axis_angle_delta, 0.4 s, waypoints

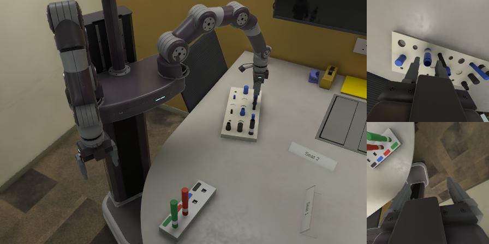R 341 -262 319, 0 0 -100, 0 -100 0, 94. L 93 651 113, 0 0 -100, 78 -62 0, 42. Base. Camera 1148 -443 1184, -64 40 -65, 54 84 -1

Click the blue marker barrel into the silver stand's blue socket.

right position: 0.1 -0.1 0.0; rotation: 0.97 -0.22 -0.12 0.1
left position: -0.1 0.0 0.0; rotation: 0.62 0.19 -0.76 0.9; gripper: 0.2
base: 0.0 0.0 0.0
